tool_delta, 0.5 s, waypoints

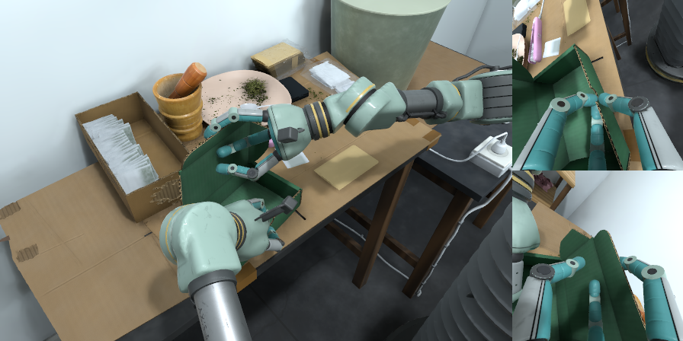R -67 442 468, -96 27 -13, -22 -37 90, 44, tips 0 -30 147, 28 20 147, -24 8 145. L 4 577 407, 35 74 57, 77 11 -63, 1, tips 0 10 144, 7 -4 143, -6 -4 143. Base. Camera 619, -1 72 69, 100 2 0

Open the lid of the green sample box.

R482482497500500493502t500501500i495487497m494518504 L499501500500500500499t500493497i493505496m506505497 B500500500
